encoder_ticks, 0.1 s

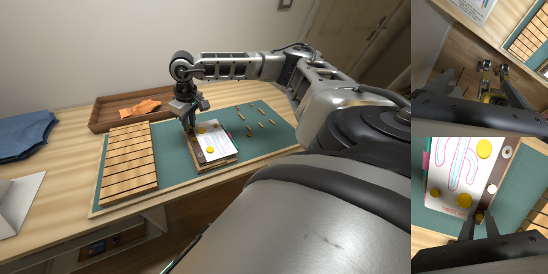R joints 83 59 -85 110 -94 90 -142, 416 -253 82, 0 0 -100, -23 97 0, 23. L joints 157 56 -115 111 135 -108 54, 298 248 364, 0 0 -100, 0 -100 0, 110. Torso joints 355. Base. Head -41 48. Camera 99 -52 427, 51 -45 -74, -66 -75 0
2989,2715,1085,3302,982,3078,430,23,3832,2687,740,3316,3580,825,2665,110,355,0,0,2048,1577,2589

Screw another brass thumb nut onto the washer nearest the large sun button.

2989,2715,1085,3302,982,3077,430,0,3832,2687,740,3316,3580,825,2665,110,355,0,0,2048,1577,2589
